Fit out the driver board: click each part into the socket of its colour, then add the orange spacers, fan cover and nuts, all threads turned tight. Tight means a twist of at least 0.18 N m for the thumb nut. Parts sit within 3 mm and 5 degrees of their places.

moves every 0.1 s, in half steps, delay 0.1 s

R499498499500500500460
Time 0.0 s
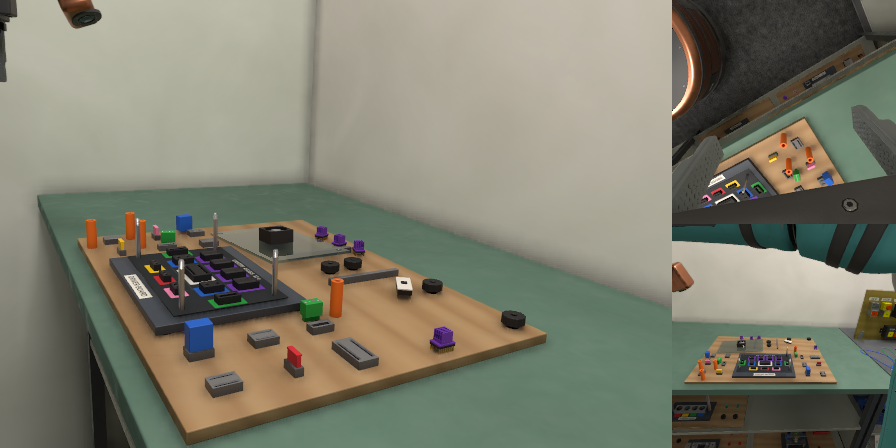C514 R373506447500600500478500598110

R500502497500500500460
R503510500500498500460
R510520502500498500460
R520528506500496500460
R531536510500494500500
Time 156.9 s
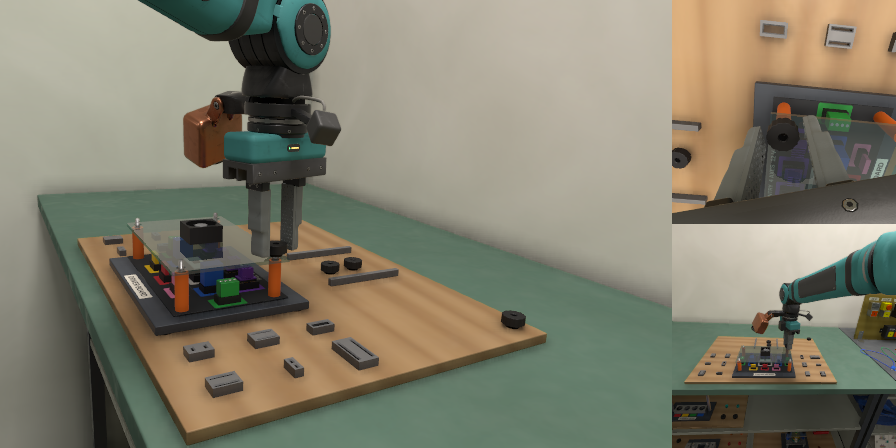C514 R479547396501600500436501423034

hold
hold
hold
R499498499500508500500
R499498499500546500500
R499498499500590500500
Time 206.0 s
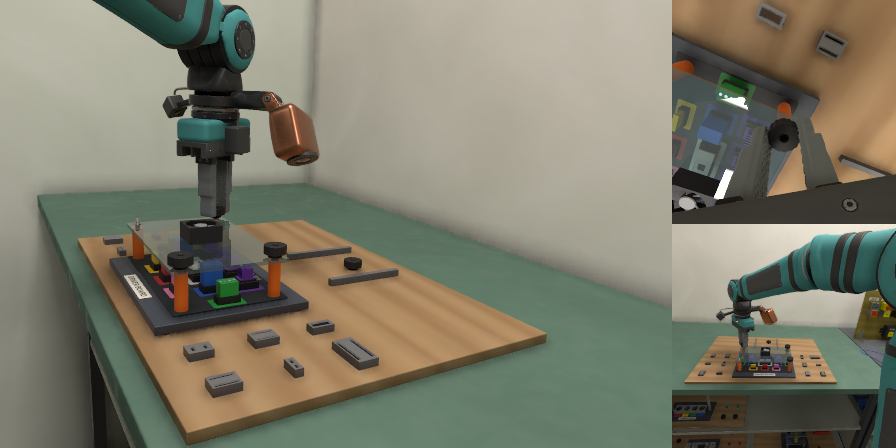C514 R454547438500600500547500588024

R500498497500650500500
R500498497500650500500
R500498497500642500500
R497498497500602500500
R497498497500558500500
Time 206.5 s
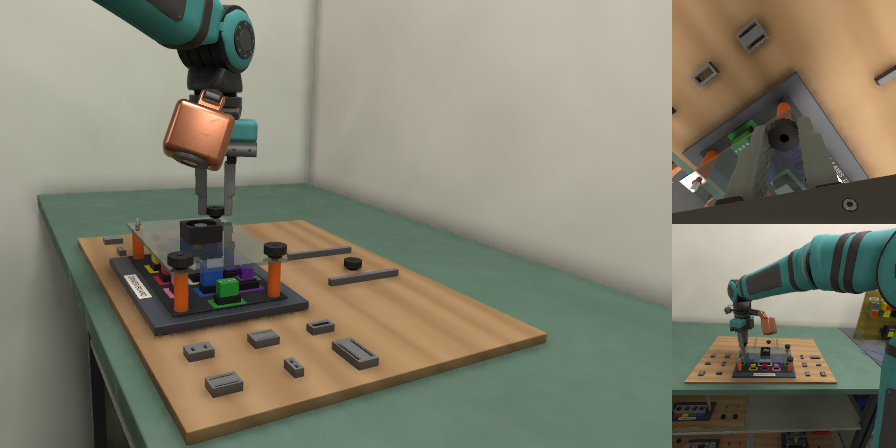C514 R455547438500600500600500504024

hold
hold
hold
hold
R499498496500498500510
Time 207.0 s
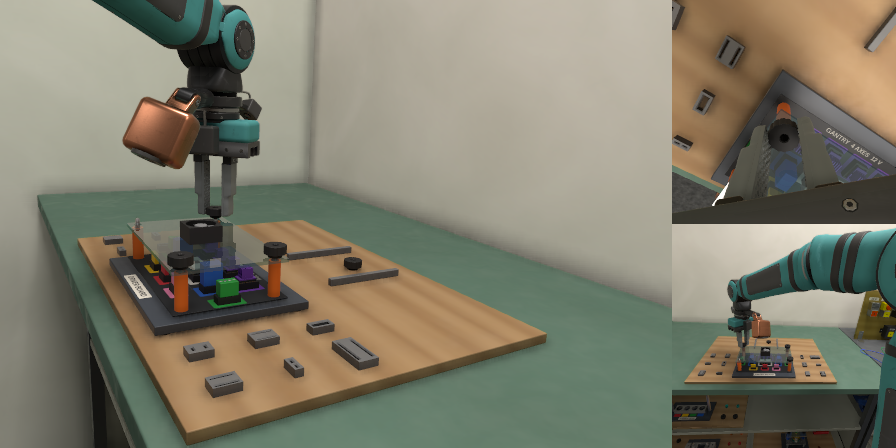C514 R455547438500600500598500478024

R499498496500498500509
hold
hold
R499498499500476500500
R499498499500436500500
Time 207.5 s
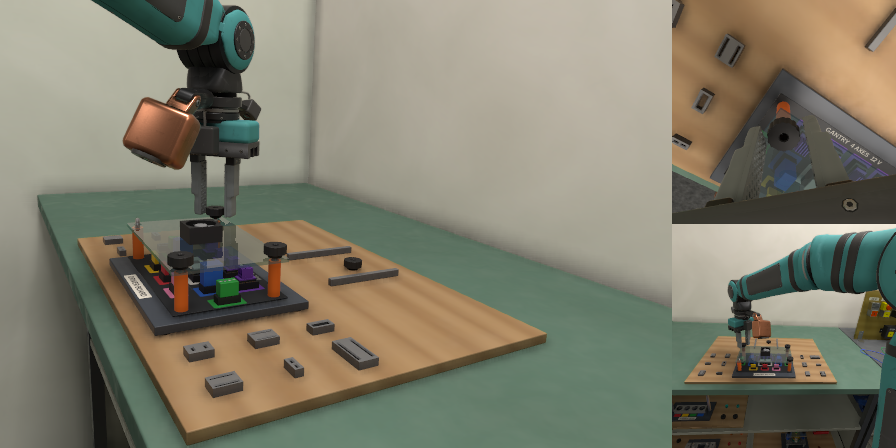C514 R455547438500600500598500479033

R499498499500394500500
R499496499500370500500
R499496499500362500500
R499496499500360500500
R499498499501360499500
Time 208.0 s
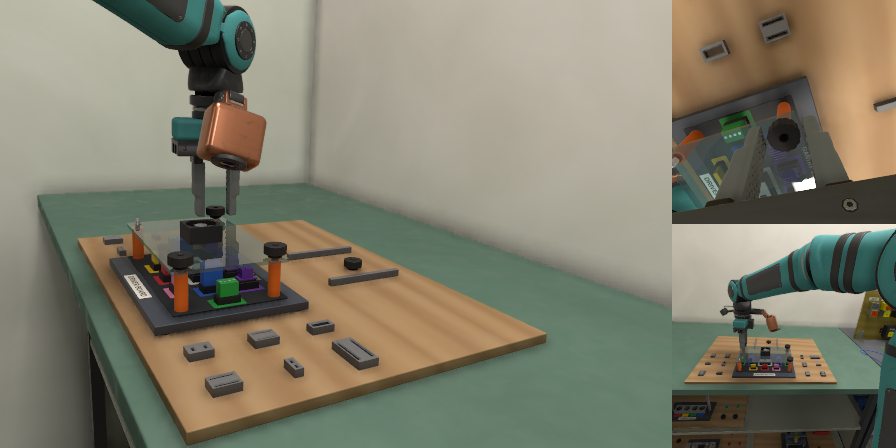C514 R455547438499600500586501551033

R497498497501360499500
R497498497501360499500
R497496497501360499500
R499496499501358499500
R500496497500358500500
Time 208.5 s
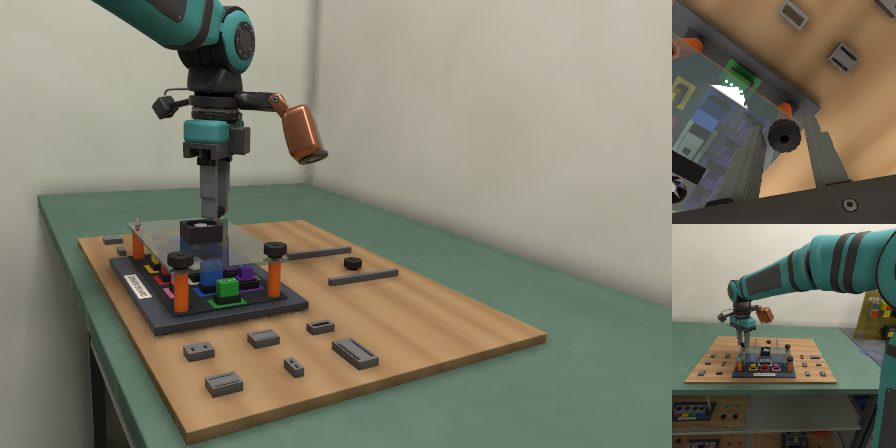C514 R454547438500600500506500600033

R500496497500360500500
R500498497500360500500
R499498499501360499500
R499498499501360499500
R497496497500360500500
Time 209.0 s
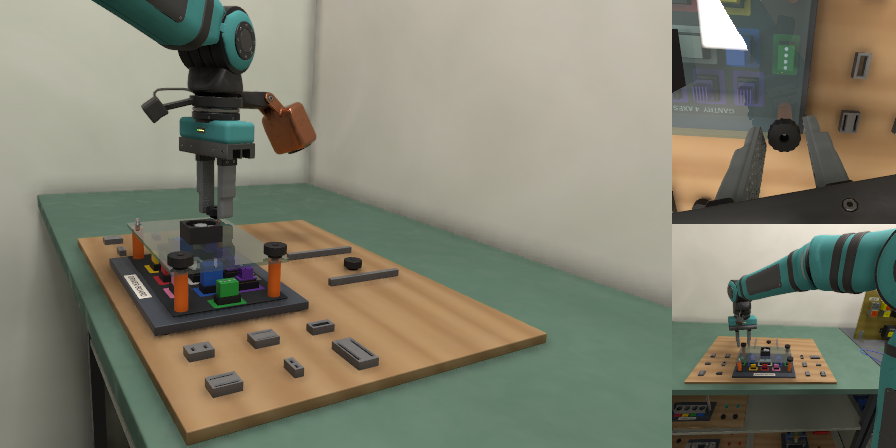C514 R455547438500600500421500561033

R499496499500360500500
R499496499501360501500
R500498497501360501500
R500498497501360501500
R500498497500360500500
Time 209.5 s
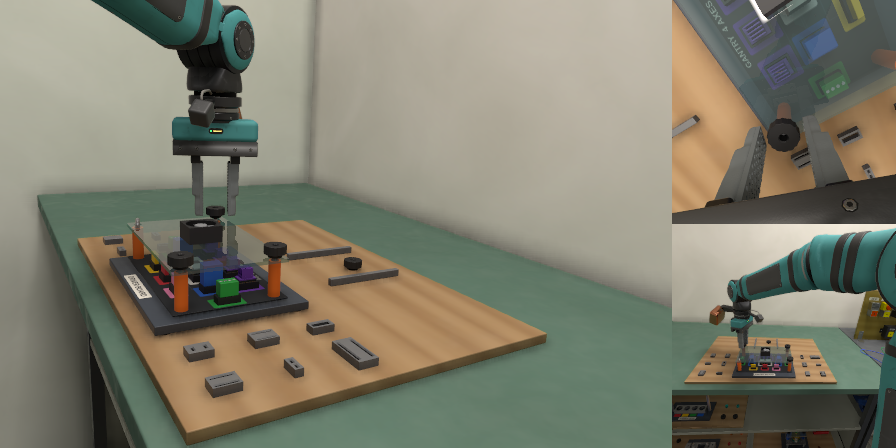C514 R455547438500600500405500468033

R499496499500360500500
R499496499500360500500
R497496497500360500500
R499498499500360500500
R499498499500382500500
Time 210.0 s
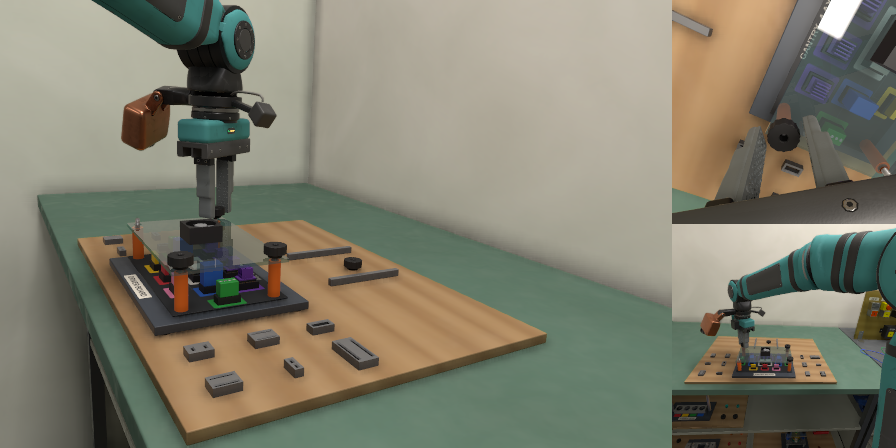C514 R455547438500600500473500404033

R499498499500424500500
hold
hold
R499496499499498499481
hold
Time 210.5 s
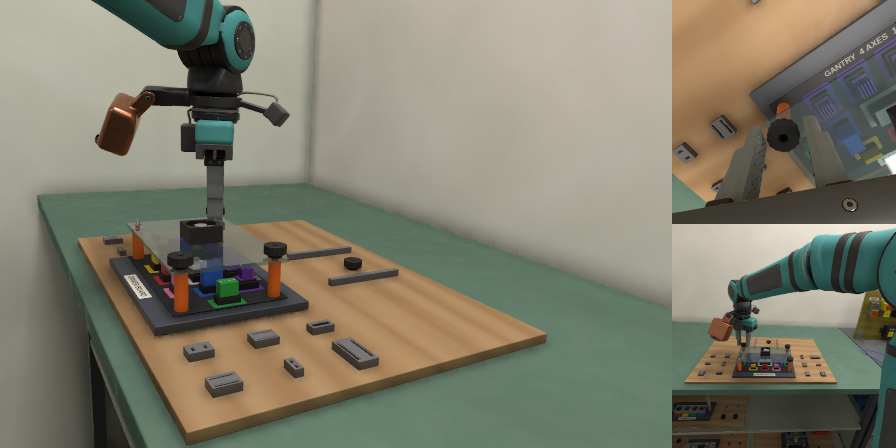C514 R455547438500600500516500401029

hold
hold
R499496499500524500500
R499496499500566500500
R499496499501606501500
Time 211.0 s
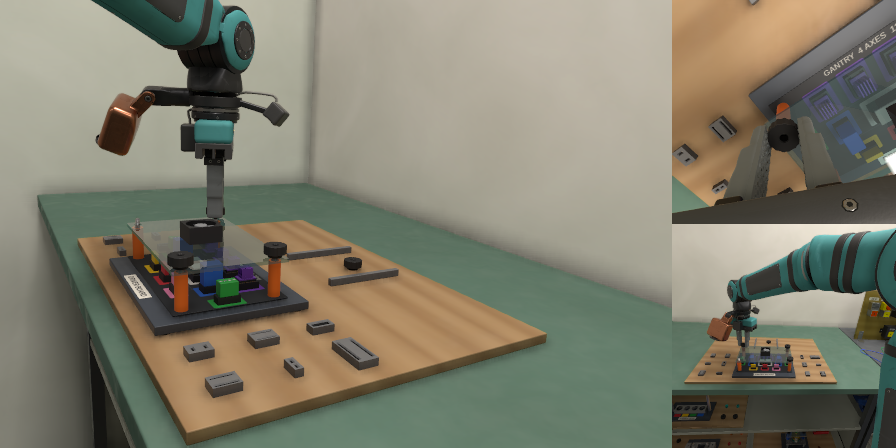C514 R455547438500600499511499401024

R499496499501630499500
R499496499501638499500
R499496499501640499500
R499496499501640499500
R499496499501640499500
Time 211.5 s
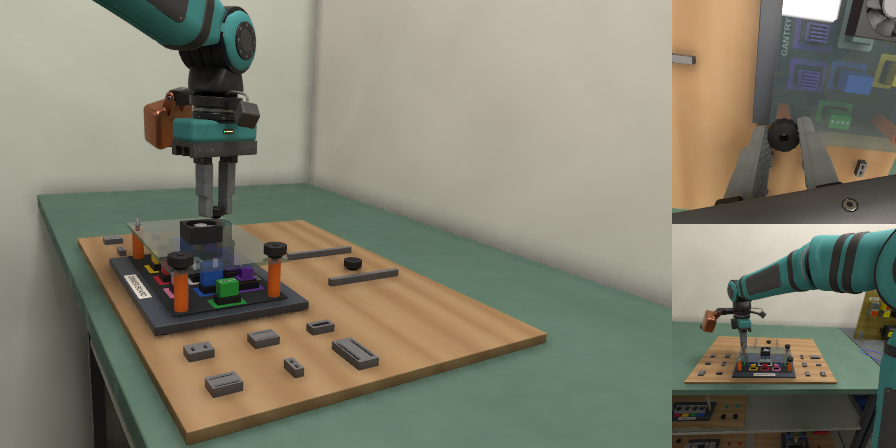C514 R455547438499600499430499429024

R499496499501640499500
R499496499500640497500
R499496499500640497500
R499496499500640497500
R499496499500640497500
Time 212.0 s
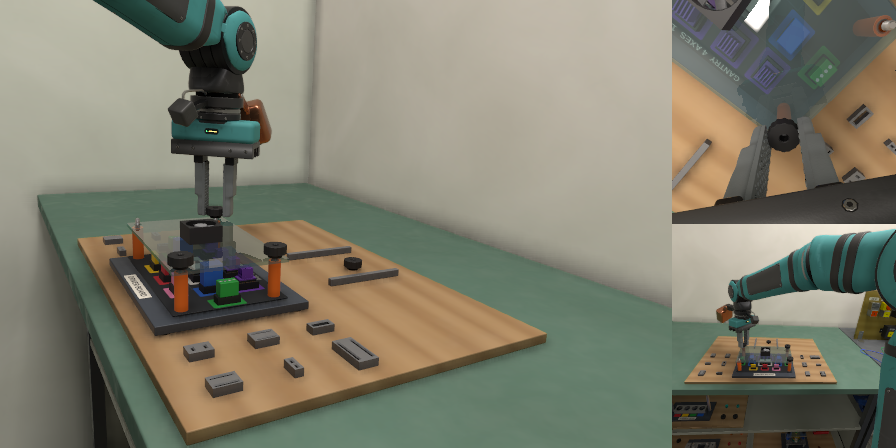C514 R455547438499600500402499518024

R499496499499640499500
R497496497499640499500
R497496497499640499500
R497496497497640500500
R497496497497640500500
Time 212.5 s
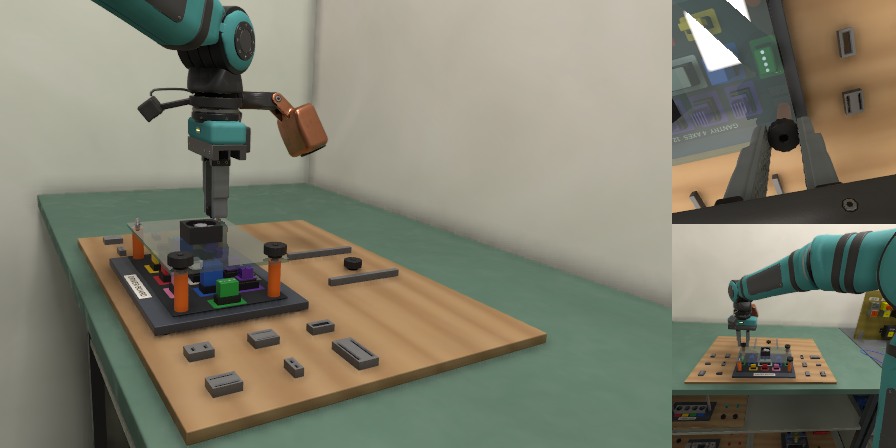C514 R455548438500600501460499592024

R497496497499640501500
R497496497499640501500
R497496497499640501500
R499496499499640501500
R499496499500640503500
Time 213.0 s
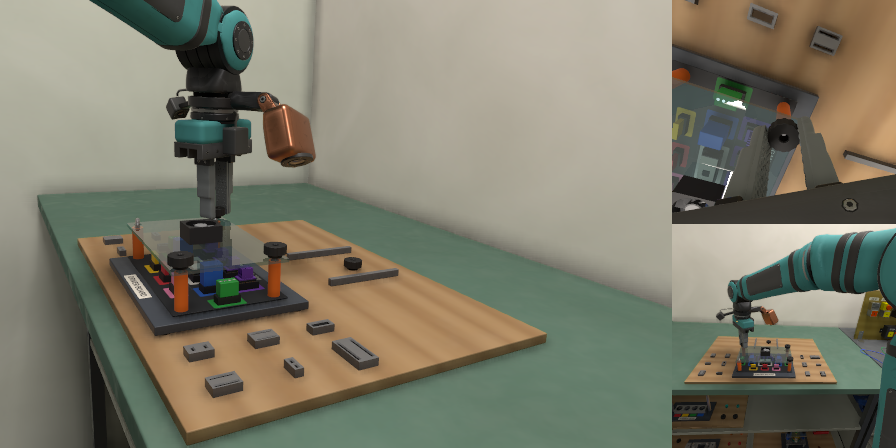C514 R455548438501600501553499585024

R499496499500640503500
R499496499500640503500
R499496499500642503500
R499496499500618503500
R499496499501576501500
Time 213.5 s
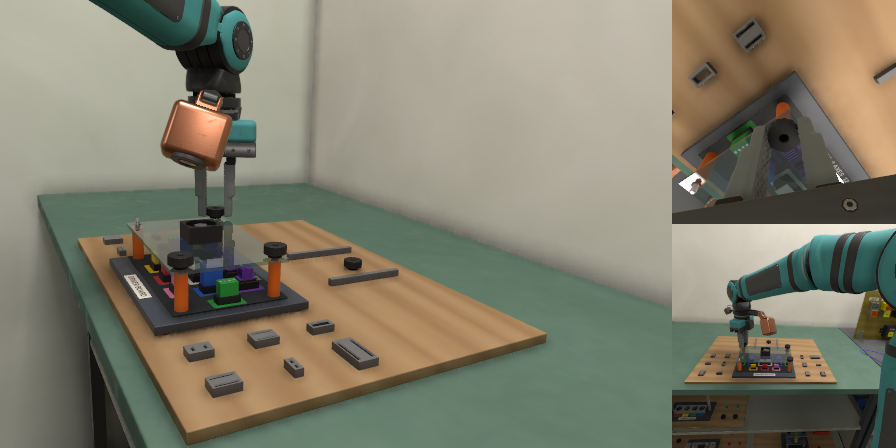C514 R455548438501600499600499503024

hold
hold
hold
hold
R499496499501500501510
R499496499501500501509
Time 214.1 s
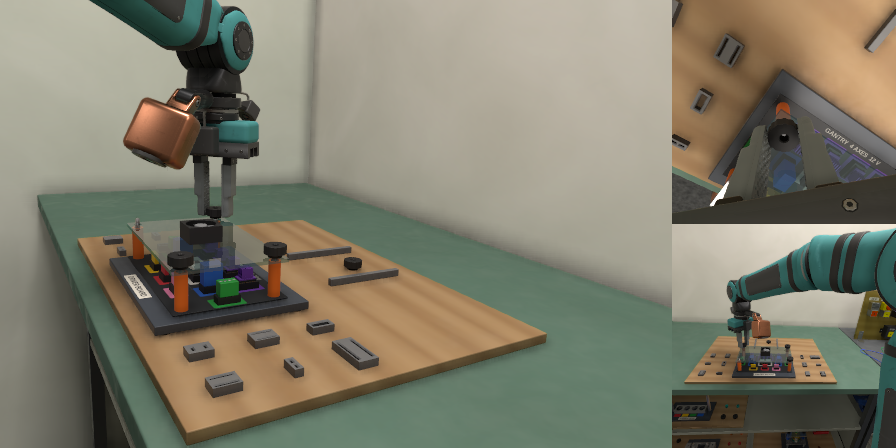C514 R455548438501600499598499480024

hold
hold
R497496497501494501500
R497496497501458501500
R497496497500414500500
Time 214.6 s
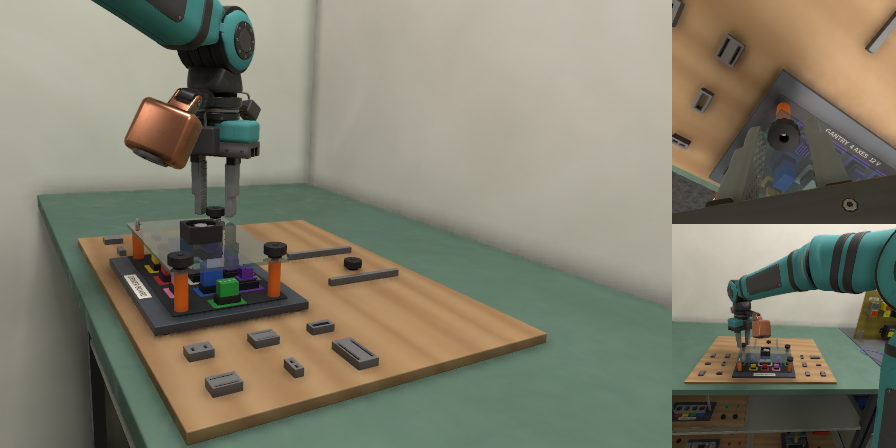C514 R455547438500600500598500481033

R499498499500380500500
R499498499500364500500
R499498499500360500500
R499496499501360499500
R497496497501360499500
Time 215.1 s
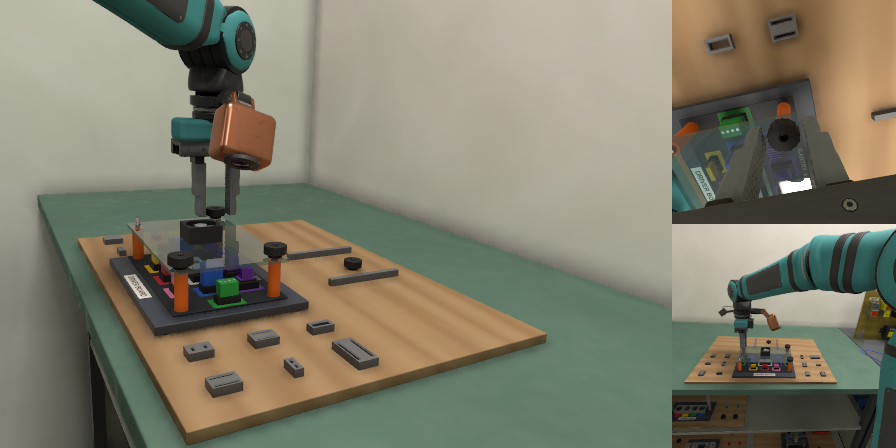C514 R455547438500600500581501559033

R497496497501360499500
R499498496500360500500
R500498497500360500500
R500498497500360500500
R499498499501358499500
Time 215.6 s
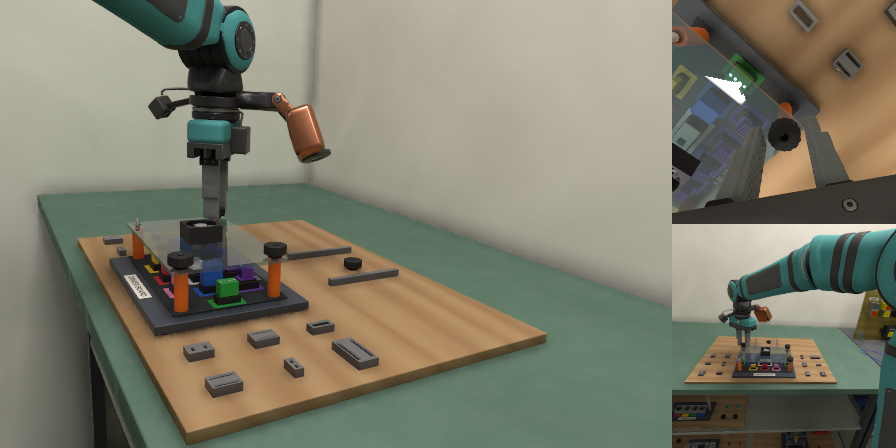C514 R455547438500600499496501600033

R499496499501358499500
R499496499501360499500
R499496499500360500500
R499498499500360500500
R497498497500360500500
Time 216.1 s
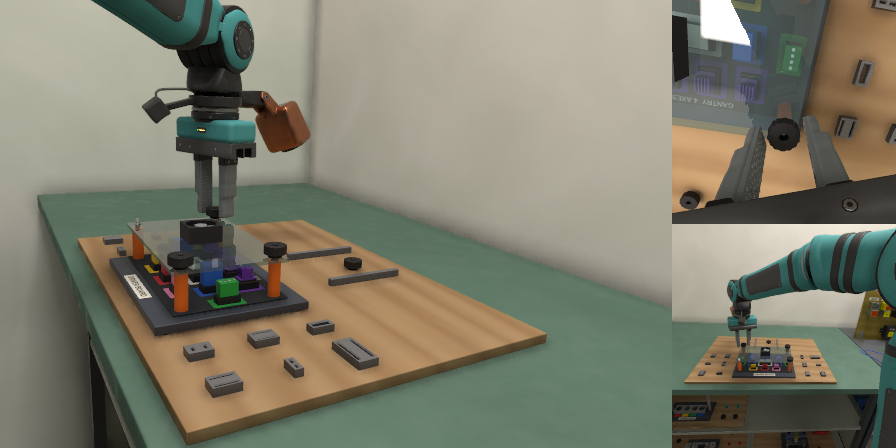C514 R455547438500600500415501552033

R500498497501360501500
R499496496501360501500
R500496497501360501500
R499496499500360500500
R499498499500360500500
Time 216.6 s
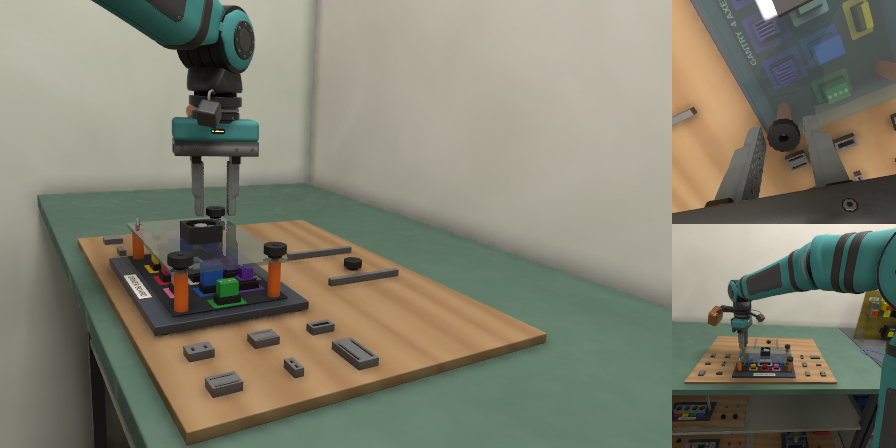C514 R455547438500600500409500459033

R499498499500360500500
R499498499500360500500
R499496499500360500500
R499496499500366500500
R499498499500402500500
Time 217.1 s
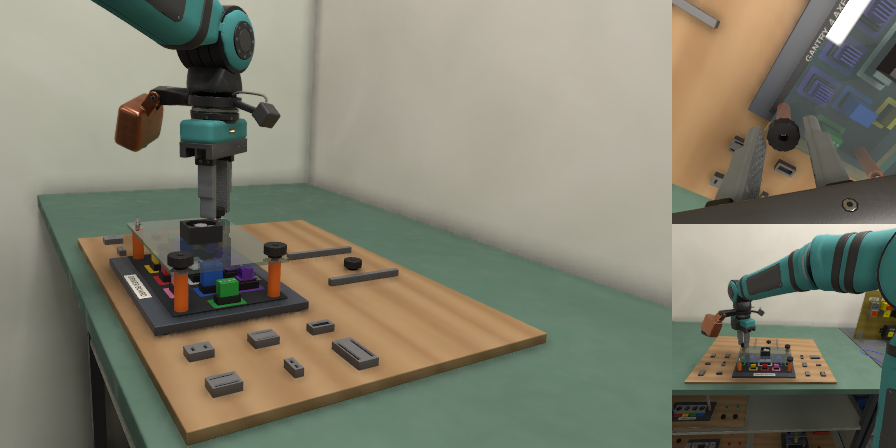C514 R455547438500600500483500401033

hold
hold
R499496499499496499481
hold
hold
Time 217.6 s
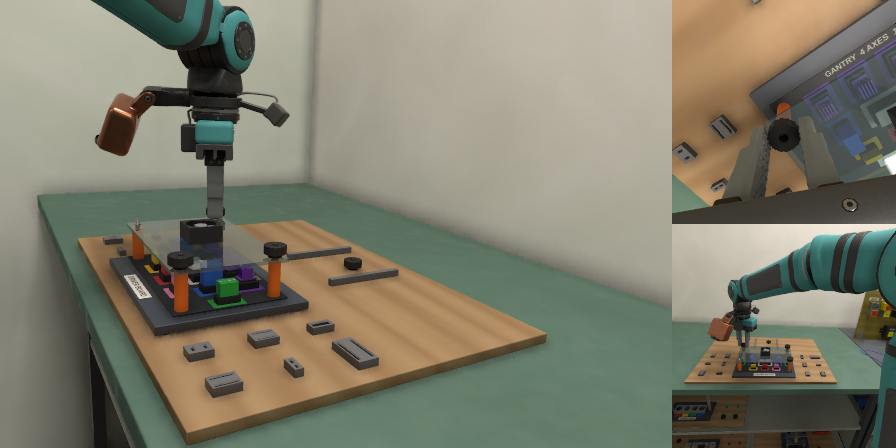C514 R455548438500600500516500401025

hold
R499496499500508500500
R499496499500544500500
R499496499500586500500
R499496499500620500500
R499496499500634500500
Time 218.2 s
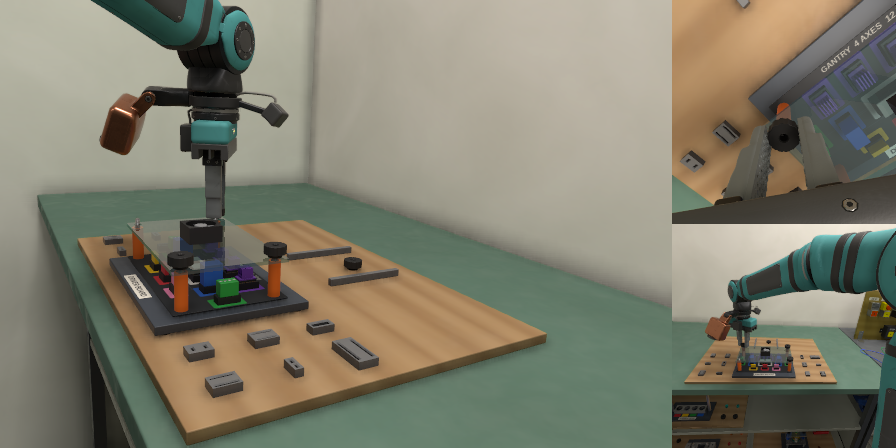C514 R455548438500600500498500400025

R499496499500638500500
R499496499500640500500
R497496497500640500500
R497496497500642500500
R497496497500642500500
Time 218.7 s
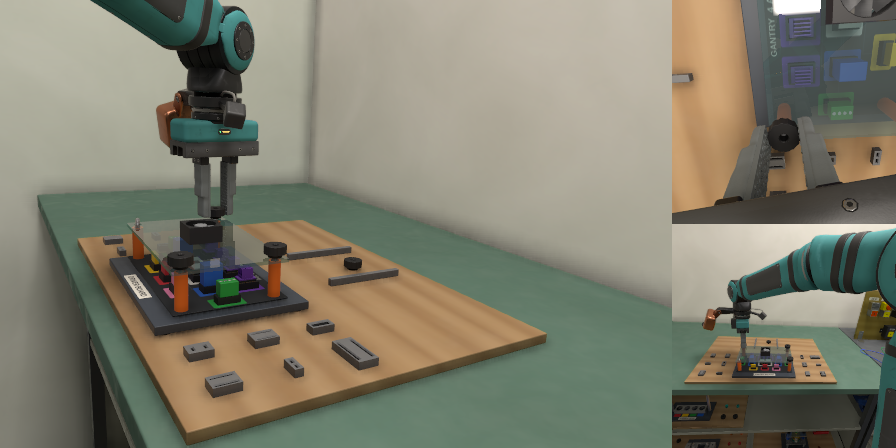C514 R455548438500600500418500443025

R499496499500642500500
R499496499501640501500
R499496499501640501500
R499496499500640500500
R499496499500640500500
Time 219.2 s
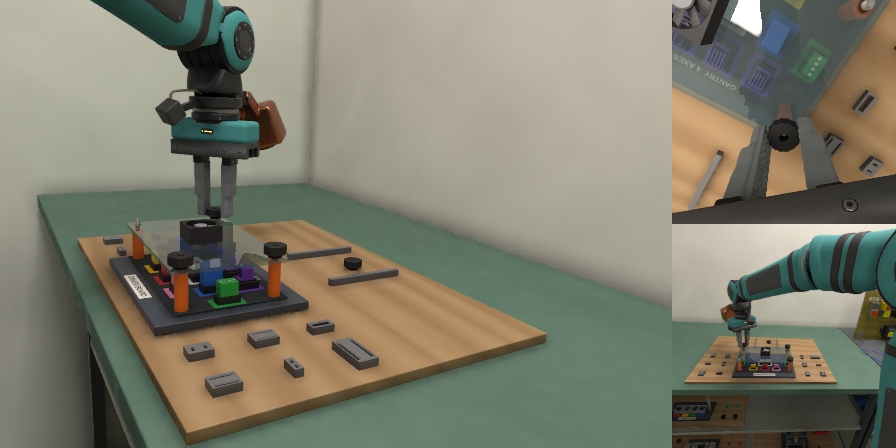C514 R455548438500600500407500537025

R499496499500640500500
R499496499500640500500
R499496499501640499500
R499496499501640499500
R499496499501640499500
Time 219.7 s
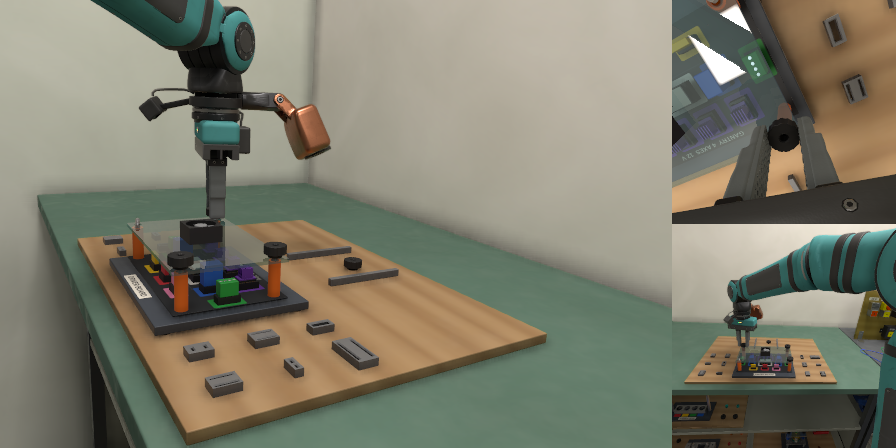C514 R455548438500600500478500598025

R499496499501642499500
R499496499501642499500
R499494499501640499500
R499494499501640499500
R499494499500640500500
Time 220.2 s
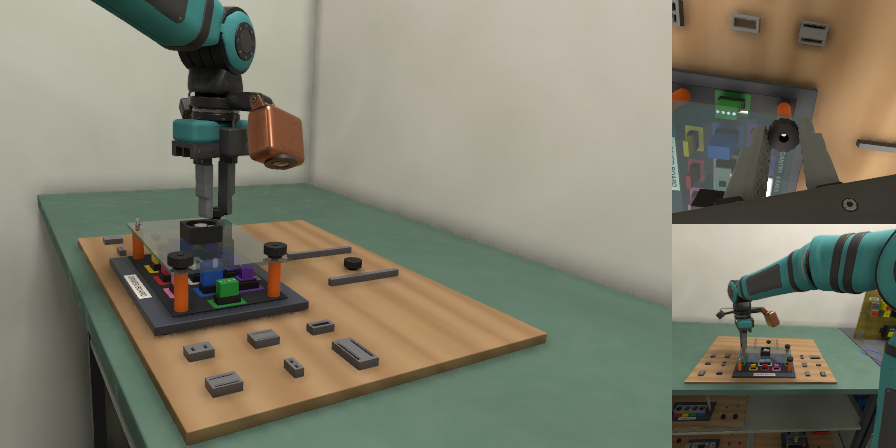C514 R455548438500600500569500572025

R499494499500640500500
R499494499500634500500
R499494499500598500500
hold
hold
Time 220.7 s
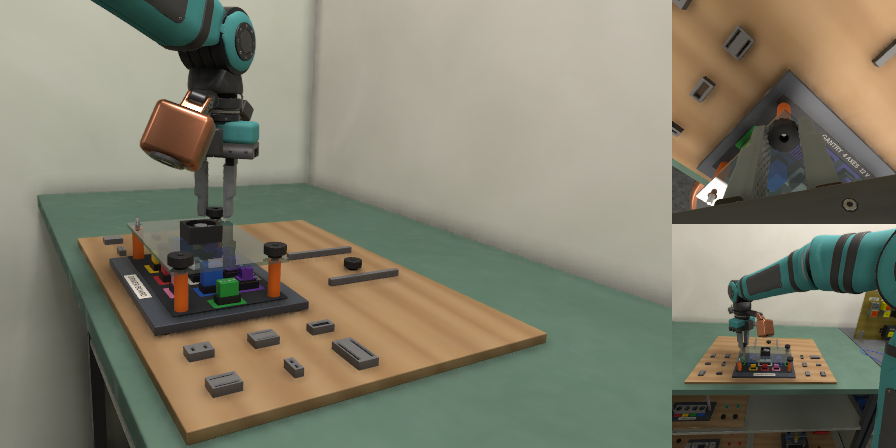C514 R455548438500600500599500488025

hold
hold
hold
R499494499500500500510
R499494499500500500509
hold
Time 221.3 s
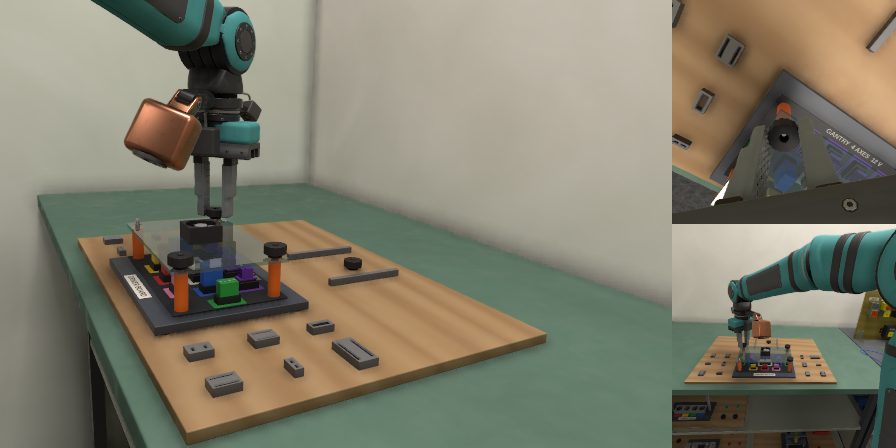C514 R455548438500600500598500480031

hold
R499498496500478500500
R499498496500436500500
R499498496501394499500
R499498499501370499500
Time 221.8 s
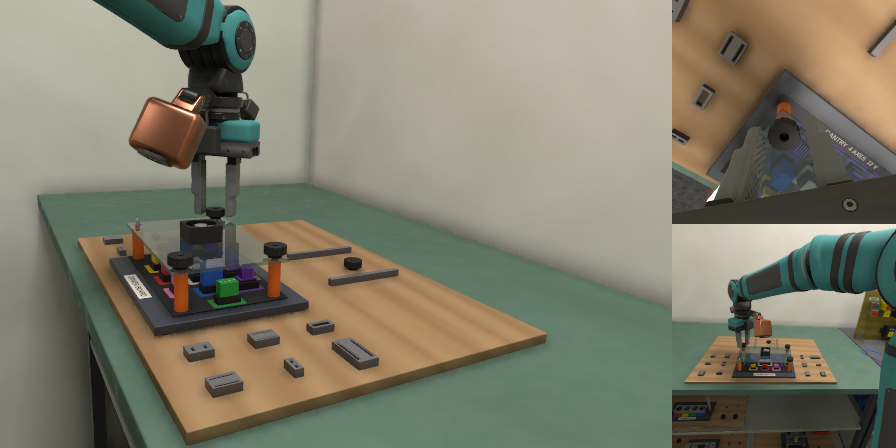C514 R455547438499600500599501490034

R499498499501362499500
R499498499499360499500
R499498499499360499500
R499496499500360500500
R497496497501360499500
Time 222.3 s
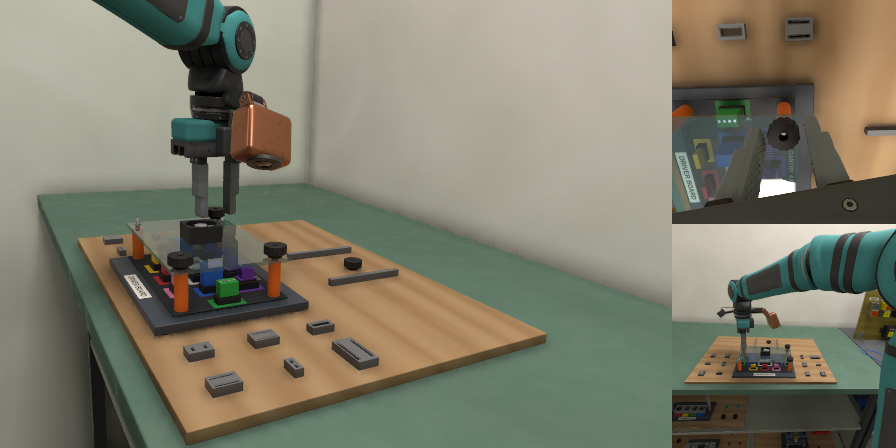C514 R455547438500600500568501574034

R497496497501360499500
R497498497501358499500
R499498499500360500500
R500498497500360500500
R500496497500360500500
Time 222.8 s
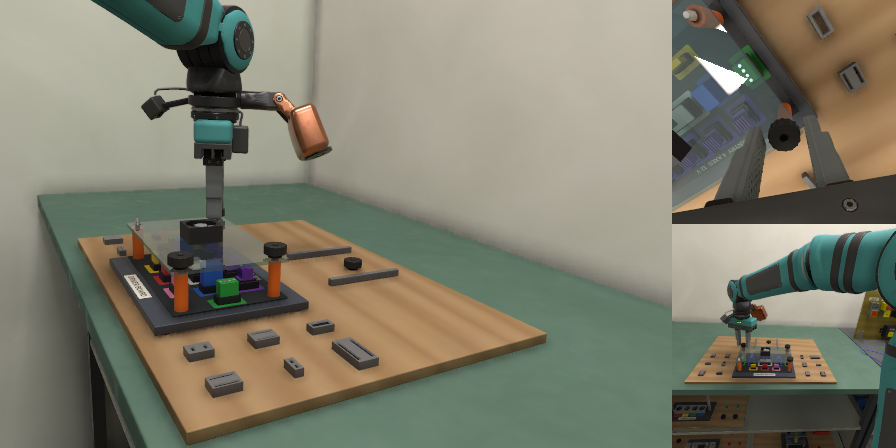C514 R454547438500600500477500597034

R500496497501360501500
R499496499501360501500
R499498499501360501500
R499498499501360499500
R497498497501358499500
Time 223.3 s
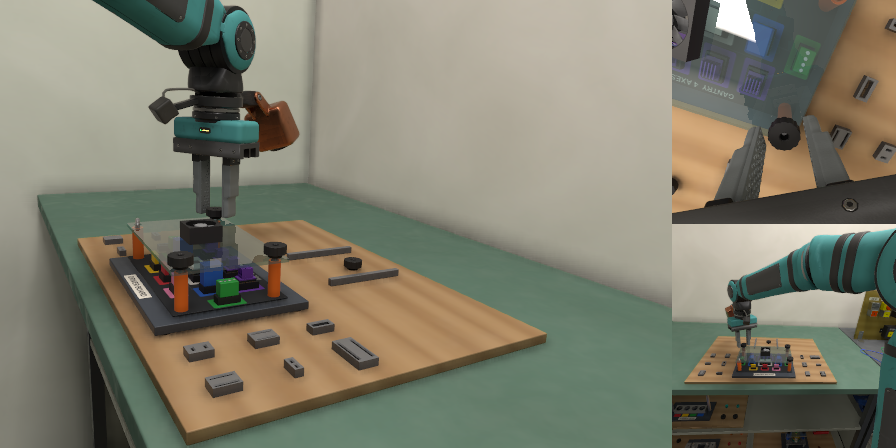C514 R455547438500600499406500535034

R497496497500360500500
R499496499500360500500
R500496497500360500500
R500498497500360500500
R500498497499360501500
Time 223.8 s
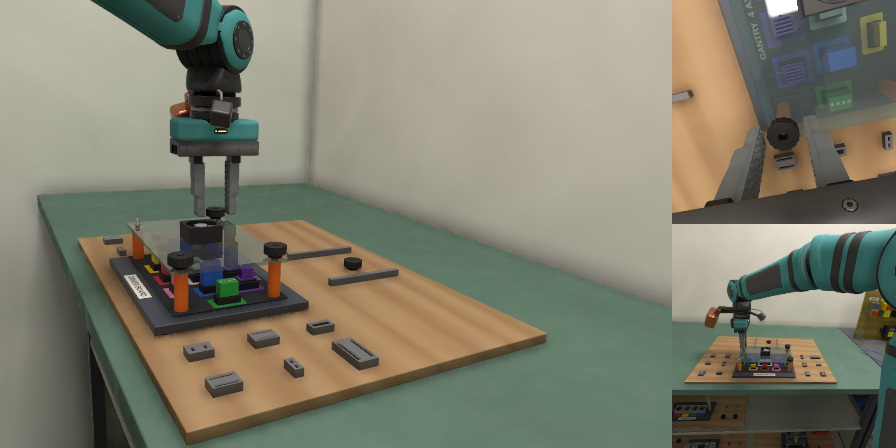C514 R454547438501600500418500442034

R499498499499360501500
R499498499499360501500
R499496499500382500500
R499496499500424500500
hold
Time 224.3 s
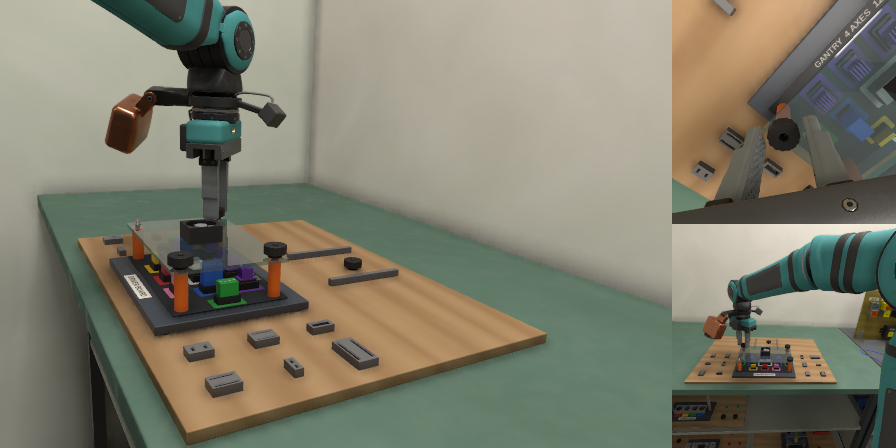C514 R455547438500600500501500400034

hold
R497498497500498500480
hold
hold
hold
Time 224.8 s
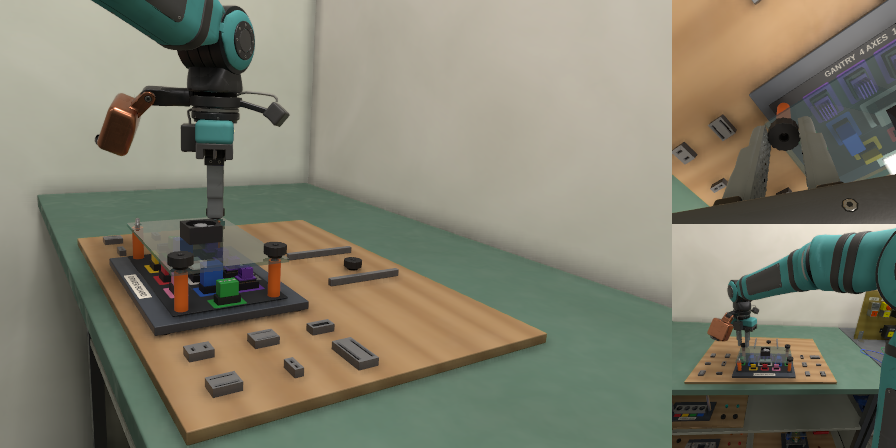C514 R455547438500600500516500401025

R499496499500524500500
R499496499500566500500
R499496499500606500500
R499496499500628500500
R499496499500636500500
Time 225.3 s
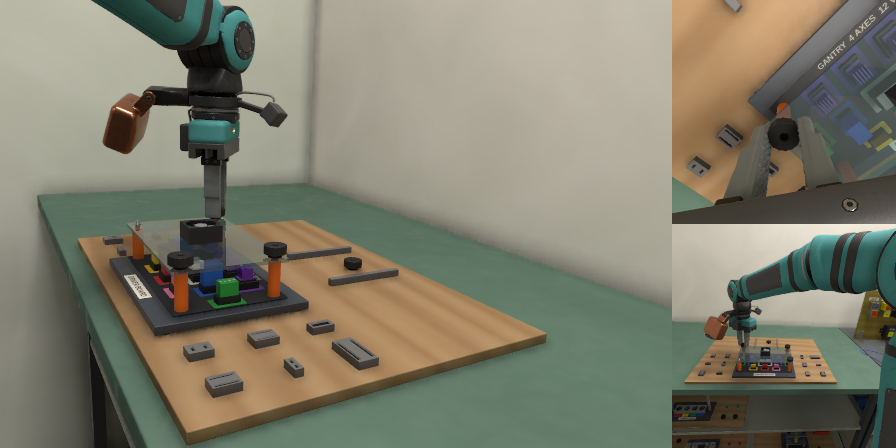C514 R455547438500600500490500401024

R499496499500638500500
R499496499500640500500
R499496499500640500500
R499496499500640500500
R499496499500638500500
